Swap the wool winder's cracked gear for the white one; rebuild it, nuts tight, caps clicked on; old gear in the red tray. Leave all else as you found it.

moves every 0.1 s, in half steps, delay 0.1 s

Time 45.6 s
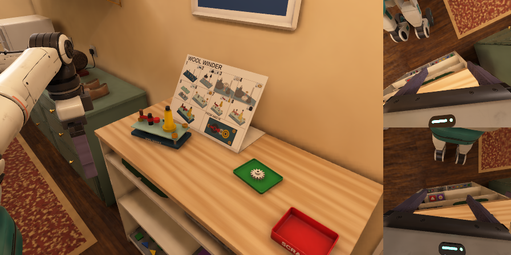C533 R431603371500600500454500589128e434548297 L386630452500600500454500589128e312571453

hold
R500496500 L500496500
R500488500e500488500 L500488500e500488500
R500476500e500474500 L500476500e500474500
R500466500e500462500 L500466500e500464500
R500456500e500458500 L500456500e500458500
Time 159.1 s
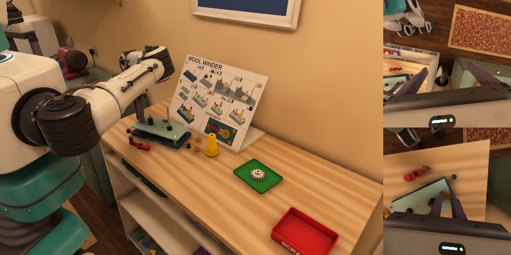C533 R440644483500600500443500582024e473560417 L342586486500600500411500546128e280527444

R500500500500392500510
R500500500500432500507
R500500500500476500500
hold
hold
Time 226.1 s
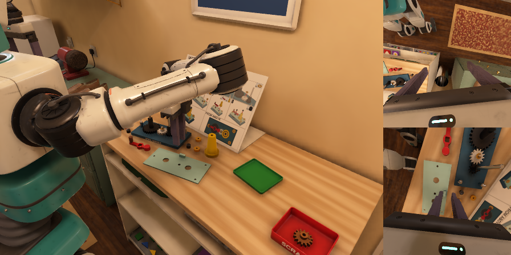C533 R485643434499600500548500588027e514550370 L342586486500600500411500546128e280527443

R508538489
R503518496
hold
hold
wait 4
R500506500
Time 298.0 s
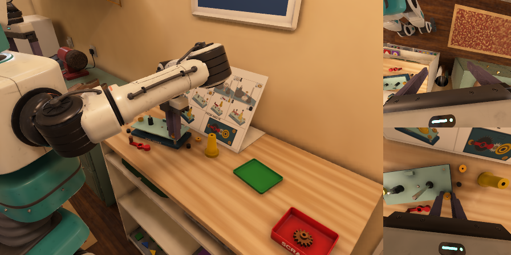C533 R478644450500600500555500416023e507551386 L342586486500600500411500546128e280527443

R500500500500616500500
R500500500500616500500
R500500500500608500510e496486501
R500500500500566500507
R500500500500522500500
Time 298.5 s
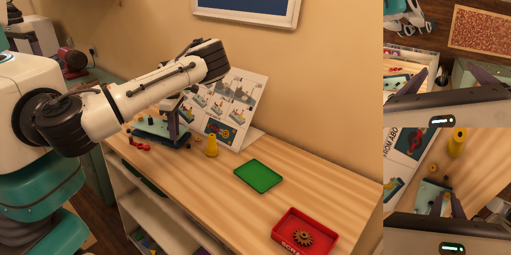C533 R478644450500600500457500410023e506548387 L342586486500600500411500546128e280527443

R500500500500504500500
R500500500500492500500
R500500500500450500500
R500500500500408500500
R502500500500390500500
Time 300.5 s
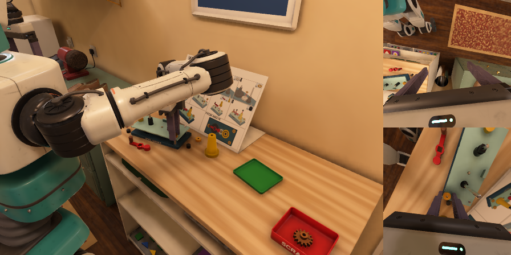C533 R478644450500600500511500599030e509555385 L342586486500600500411500546128e280527443

R500500500498384500500
R500500500498386500500
R500500500500386500500e500500500
R500500500500384500500
R500500500500384500500
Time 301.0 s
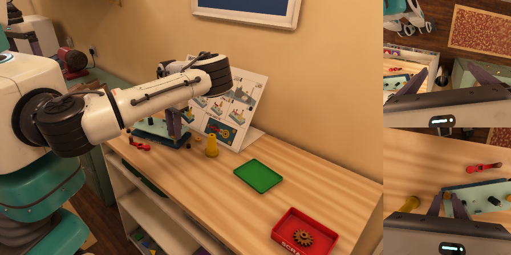C533 R478644450500600500423500564030e509556385 L342586486500600500411500546128e280527443

R500500500500392500469
R500500500500434500500
R500500500500476500500
hold
hold
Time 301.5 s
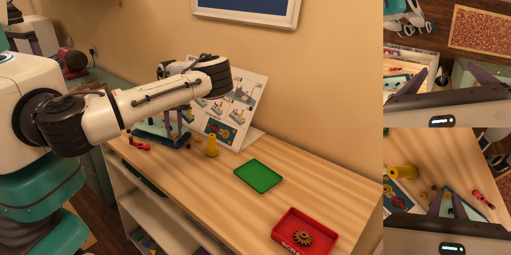C533 R478644450500600500400500495023e509557385 L342586486500600500411500546128e280527443

hold
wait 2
R500500500500546500500
R500500500500592500500e497492504
R500500500500608500500
R500500500500608500500
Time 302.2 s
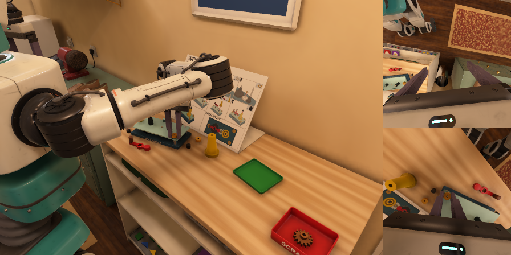C533 R478644450500600500408500539022e509556385 L342586486500600500411500546128e280526443

R500500500500608500500
R500500500500608500500e497494504
R500500500500608500500
R500500500500608500500
R500500500500608500500
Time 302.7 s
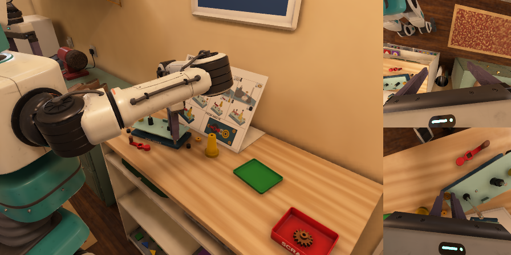C533 R478644450500600500475500597022e509555385 L342586486500600500411500546128e280527443

R500500500500608500500e498490502
R500500500500608500500
R500500500500608500500
R500500500500608500500
R500500502500608500500e498492502
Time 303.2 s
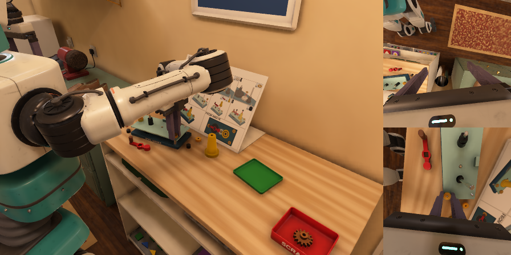C533 R478644450500600500576500565022e508554385 L342586486500600500411500546128e280527443

R500500502500608500500
R500500502500608500500
R500500502500608500500
R500500502500608500500e495488505
R500500502500608500500
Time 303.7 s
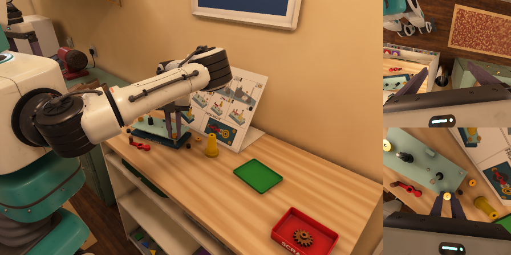C533 R478644450500600500595500469022e508552386 L342586486500600500411500546128e280527443

R502500500500604500500
R502500500500592500500
R502500500500580500500
R502500500500574500500
R502500500500572500500e498490500
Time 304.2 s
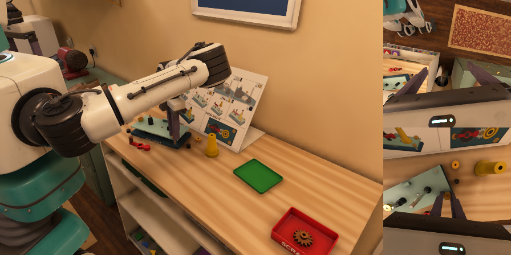C533 R478644450500600500543500410022e507551386 L342586486500600500411500546128e280527443

R502500500500572500500
R502500500500572500500
R502500500500574500500
R500500500500572500500
R500500500500482500500
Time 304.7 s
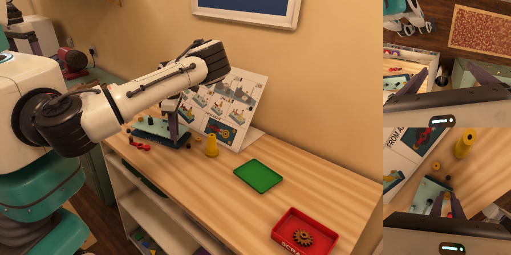C533 R478644450500600500478500402022e507549386 L342586486500600500411500546128e280527444

hold
hold
hold
hold
R500500500500518500500
R500500500500540498500
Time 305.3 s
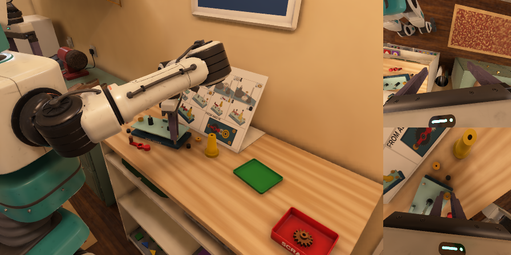C533 R478644450500600500485500401022e507550386 L342586486500600500411500546128e280527443

R500500500500552500500
R500500500500556500500
R502500500500556500500e495490503
R500500500500550500512
R500500500500530500500
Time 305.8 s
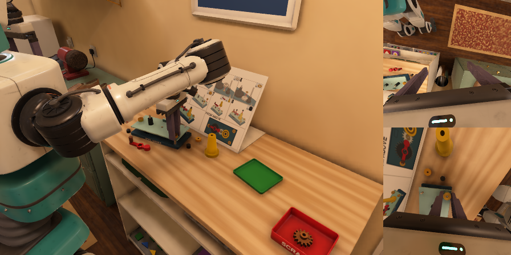C533 R478644450500600500442500419024e506548387 L342586486500600500411500546128e280527443

hold
hold
hold
hold
R500488500
R500476500500496500500
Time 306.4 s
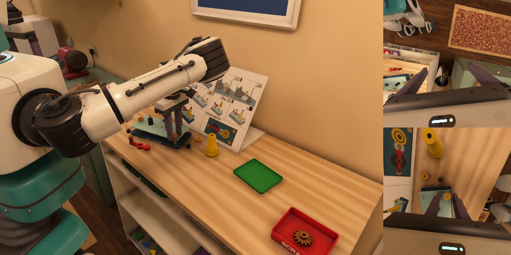C533 R478644450500600500435500424036e506547386 L342586486500600500411500546128e280527443

R504470503500474500500
R510474504500446500500
R517484507500422500500
R521494508500406500500
R521500509500398500500
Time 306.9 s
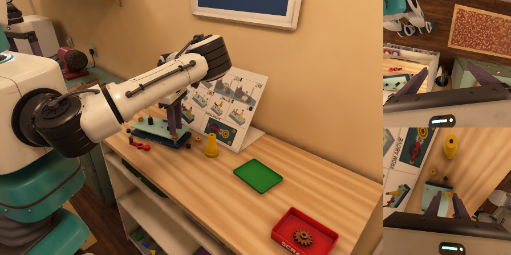C533 R481637451500600500475500403036e508548385 L342586486500600500411500546128e280527443

R521502508500396500500e502508500
R521502509500396500500
R521504509500396500500
R521506508500396500500
R521506508500396500500
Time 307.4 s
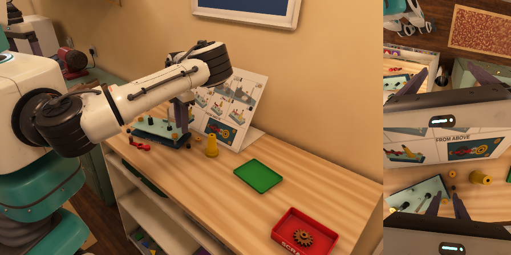C533 R487638454500600500567500426036e508551385 L342586486500600500411500546128e280527443

R521508509502396500500
R521508509502396500500e502510498
R521510508500396498500e500506502
R521510508500396498500e499510504
R521512509500396500500e499514504
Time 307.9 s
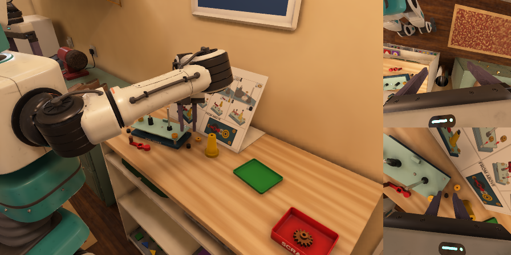C533 R492640456500600500600500504036e509554385 L342586486500600500411500546128e280526444

R521514508500396500500e500512502
R519514507500396500500
R521516509500396500500
R521522509500396500500
R519528507500402500500
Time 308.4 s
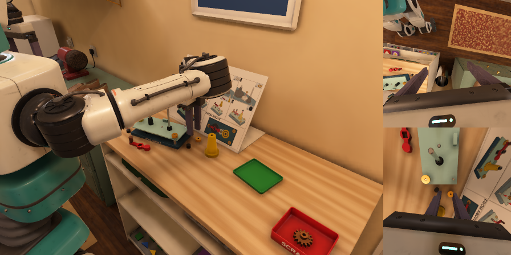C533 R498644458500600500552500586036e508558386 L342586486500600500411500546128e280527443

R515530505500426500500
R510526504502456500500
R504516503502480500500
R502504500500494500500
R500500500
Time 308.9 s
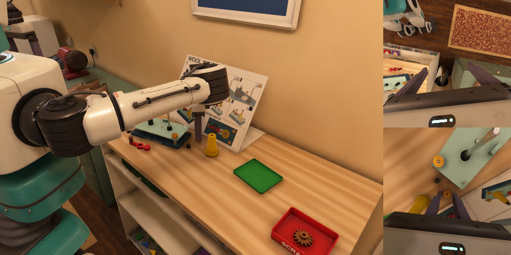C533 R501651459500600500496500600036e508563387 L342586486500600500411500546128e280527443

hold
hold
hold
hold
R500510500500514500500
R500520500500528498500
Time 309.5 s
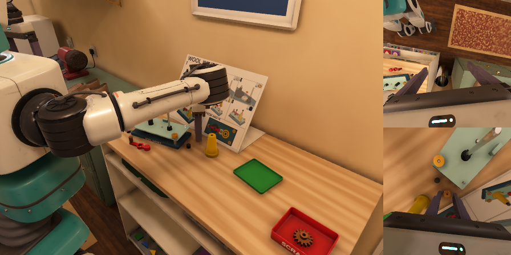C533 R501651459500600500500500600036e508563387 L342586486500600500411500546128e280527443

R500524500500520498500
R500520500
R500512500
hold
hold
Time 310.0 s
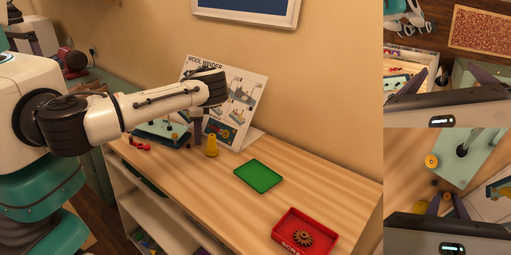C533 R501655459500600500509500600036e507565388 L342586486500600500411500546128e280527443

R500500500500502500464
hold
hold
hold
hold
hold
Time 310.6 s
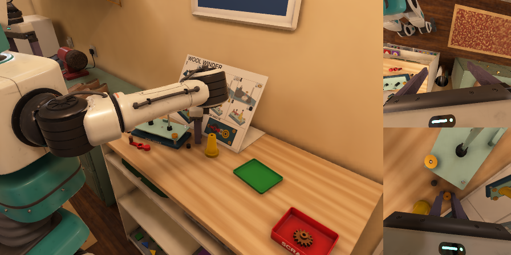C533 R501655459500600500510500600024e507565388 L342586486500600500411500546128e280527443

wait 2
R500488500
R498472502500494500500
R491448507500474500500
R484434512500450500500
R477438515500424502500e492468511
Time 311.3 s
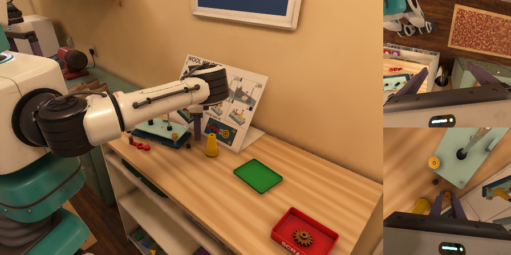C533 R500649460500600500501500600024e508562388 L342586486500600500411500546128e280527443

R470450519498406502500
R468464521500400500500
R468476521500400500500
R468486519500400500500
R470498519500406500500
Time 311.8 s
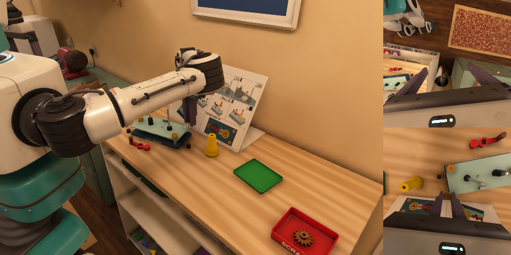C533 R492637466500600500420500560024e504558393 L342586486500600500411500546128e280527443

R480512513500434500500
R489518506500466500500
R497512504502486500500
R500504502
hold
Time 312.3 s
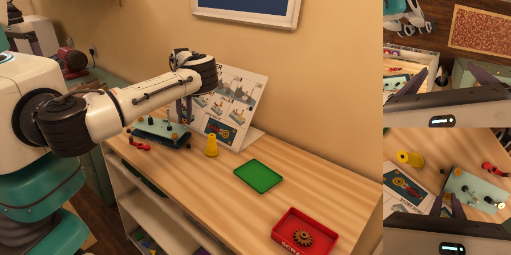C533 R488639468500600500402500521024e502560395 L342586486500600500411500546128e280527443

hold
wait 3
R500502498
R500504498
R500508498498498498500
R500510500
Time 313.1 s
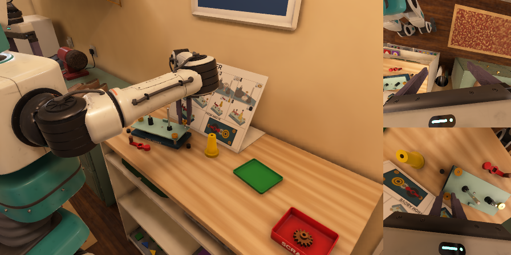C533 R488640468500600500402500520024e502560395 L342586486500600500411500546128e280527443

R500512502500500500500
R500512500
R500510500
R500508500
hold
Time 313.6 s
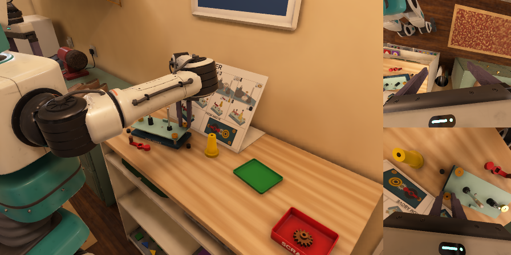C533 R488643468500600500402500521024e502561395 L342586486500600500411500546128e280527443

hold
R500504500500548500500
R500504500500596500500e497490504
R500502500500614500500
R500502500500616500500
R500502500500616500500
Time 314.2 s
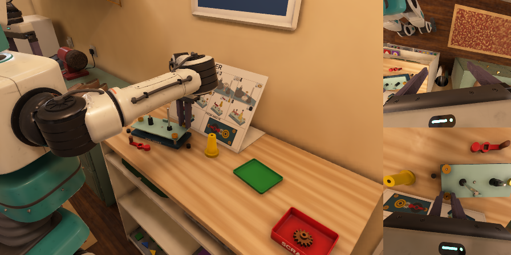C533 R488643468500600500429500570024e502560396 L342586486500600500411500546128e280526444

R500502500500616500500
R500502500500616500500
R500502500500616500500
R500502500500616500500
R500502500500614500500e498492502
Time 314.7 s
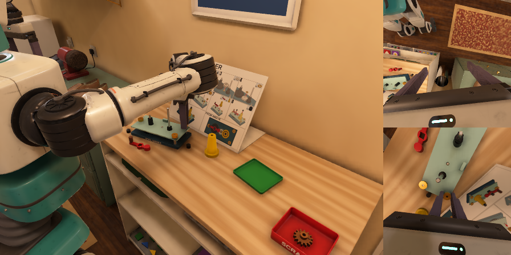C533 R488643468500600500540500592024e502559396 L342586486500600500411500546128e280526444

R500502500500614500500
R500502500500616500500
R500502500500616500500
R500502500500616500500e498490500
R500502500500616500500
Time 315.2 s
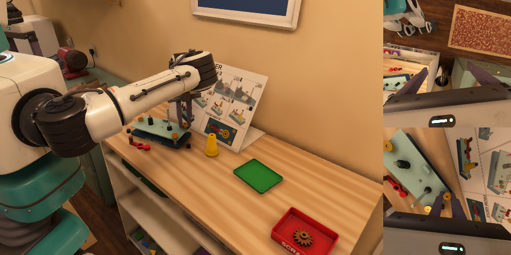C533 R488643468500600500598500518024e501558396 L342586486500600500411500546128e280527443

R500502500500614500500
R500502500500614500500
R500502500500616500500e495488503
R500502500500616500500
R500502500500616500500
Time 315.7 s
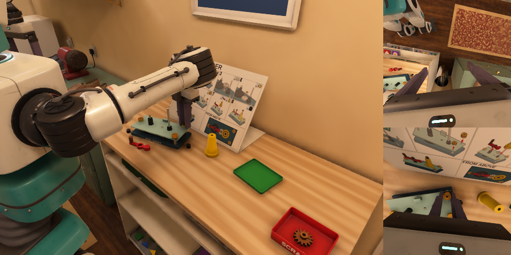C533 R488643468500600500552500415024e500554397 L342586486500600500411500546128e280527443

R500502500500616500500
R500500500500616500500
R500500500500614500500
R500500500500606500510e495488503
R500500500500568500507
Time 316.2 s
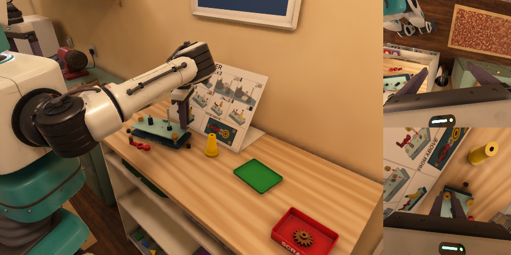C533 R488643468500600500459500409024e500553397 L342586486500600500411500546128e280527443

hold
R500500500500504500500
R500500500500492500500
R500500500500450500500
R500500500500408500500
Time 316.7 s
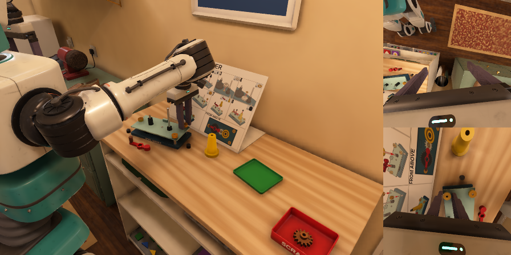C533 R488643468500600500439500421031e499552397 L342586486500600500411500546128e280527443

R502500500500390500500
R500500500500386500500
R500500500500384500500
R500500500500384500500e503504496
R500500500502384500500
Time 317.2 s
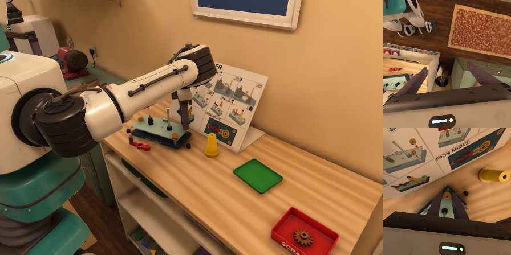C533 R488643468500600500527500404031e500555397 L342586486500600500411500546128e280527443

R500500502502384500500
R500502500500384500500
R500500500500386500500
R500500500500386500500
R500500500500384500500e500502500
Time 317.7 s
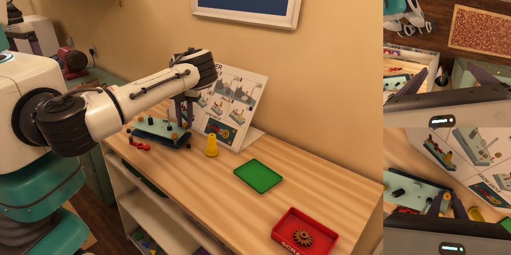C533 R488643468500600500598500480031e501557396 L342586486500600500411500546128e280527444

R500500500500384500500
R500500500500384500500
R500500498500384500500
R500500500500386500500
R500500500500386500500
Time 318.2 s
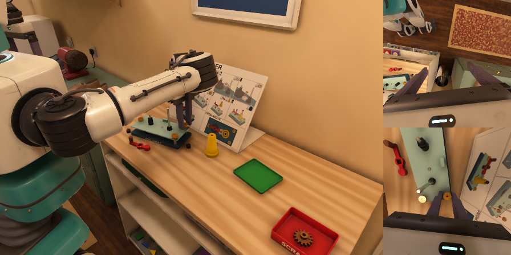C533 R488643468500600500554500584031e502559396 L342586486500600500411500546128e280527444

R500500500500384500500
R500500500500384500500e500502500
R500502500500386500500
R500500500500386500500
R500500500500384500500
